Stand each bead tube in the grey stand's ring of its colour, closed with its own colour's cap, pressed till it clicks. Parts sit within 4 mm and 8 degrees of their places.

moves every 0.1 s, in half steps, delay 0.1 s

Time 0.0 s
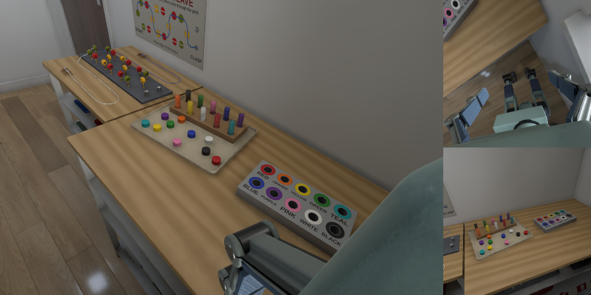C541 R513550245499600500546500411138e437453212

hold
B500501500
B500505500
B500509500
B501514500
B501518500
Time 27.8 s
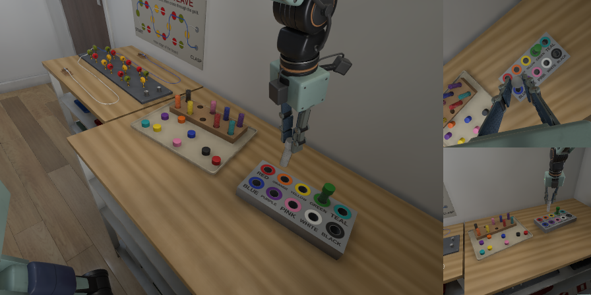C541 R547583353525596511540500408028e461475306

R563528420500506500500
R559534422500506498500
R549540436500504498500
R538542449500504498500
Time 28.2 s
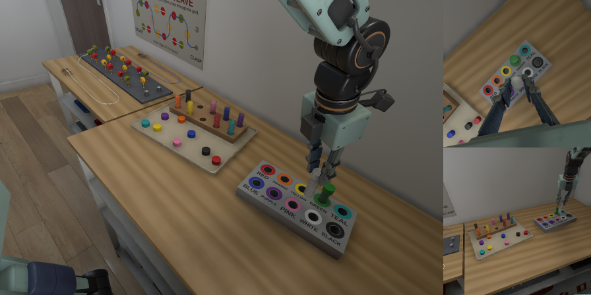C541 R560590336525596510536500407028e470480299

R522540469
R508532487
R502518498
hold
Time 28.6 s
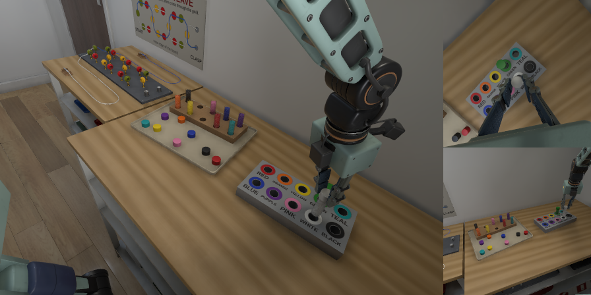C541 R564598330526596510535500406028e476484297

hold
hold
R500504500
R500508498
R500514498
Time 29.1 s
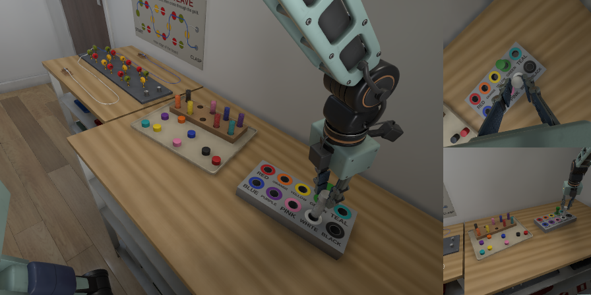C541 R564599330526596510535500406028e476485298

R498518500
R498526500
R500530500
R502526500
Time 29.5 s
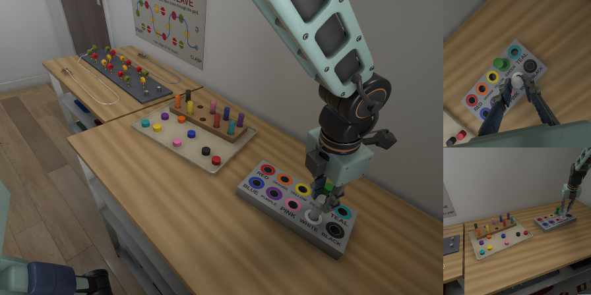C541 R564604330526596509535500406028e477486298

R500522500
R500512500
hold
hold
R500502500500500502515
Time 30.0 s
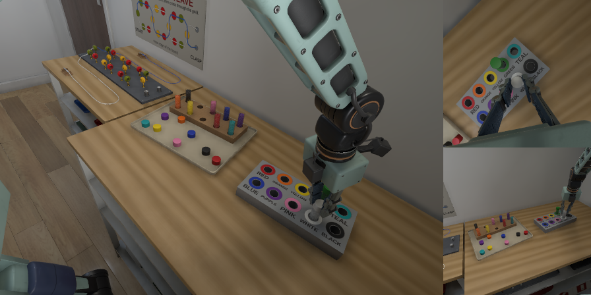C541 R564607330526596510535500406028e479488298

hold
hold
R500500500
hold
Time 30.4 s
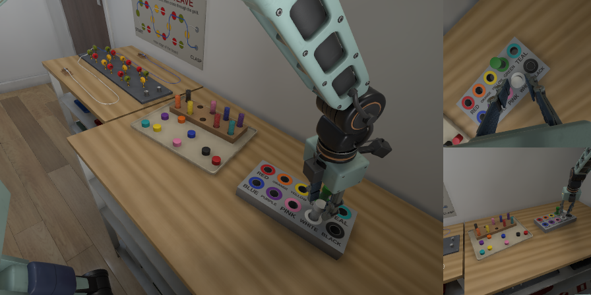C541 R564608330525596510535500406043e479489298

hold
R500490500
R500470500
R493458505
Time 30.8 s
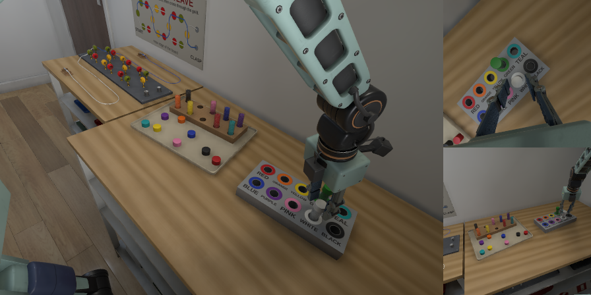C541 R564606330525596510535500406043e479488298

R480458515500498500500
R461468529500494500500
R439474544500492500500
R422482556500490500500
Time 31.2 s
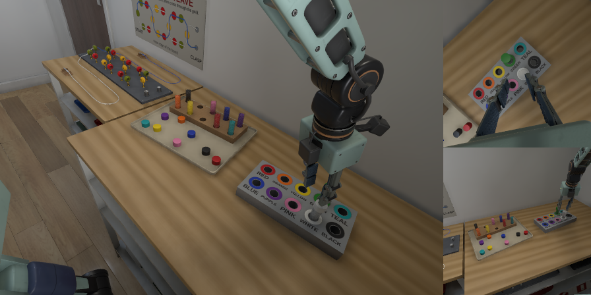C541 R558598334526596511538500407043e474483298

R417490561500490500500
R415496561500488500500
R415500561500486500500
R415504563500484500500
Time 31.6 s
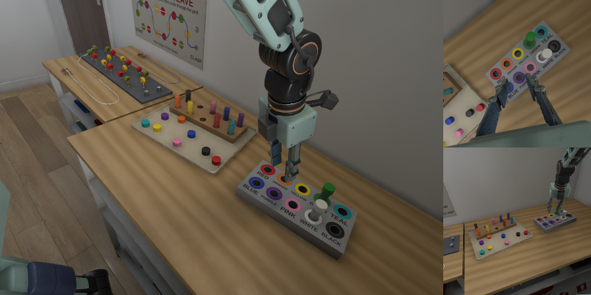C541 R540596347526596513545500411043e463475302

R415506563500484500500
R415508561500484500500
R413510563502484500500
R413514561502484500500
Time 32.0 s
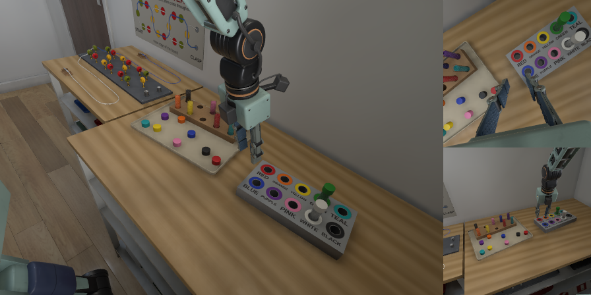C541 R521597361525596516556500417043e454471307

R415514561500484500500
R413514563500484500500
R417518561500486500500
R413522561502484500500
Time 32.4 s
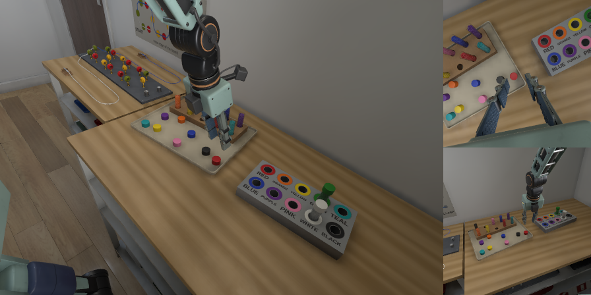C541 R502600374523595519565500424043e447470313

R415524561502486500500
R417528561500486502500
R419532560500488500500
R428538553502490500500
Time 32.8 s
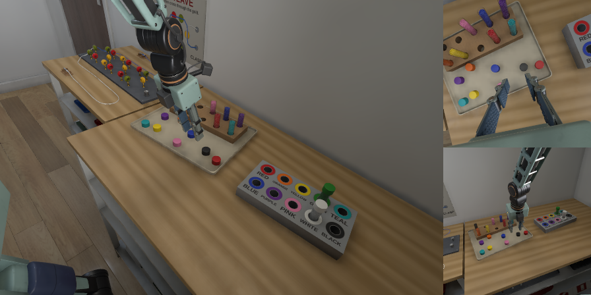C541 R484606387521595522573500431043e440472321

R439542544502492500500
R463542527
R483538512500498500500
R495528505
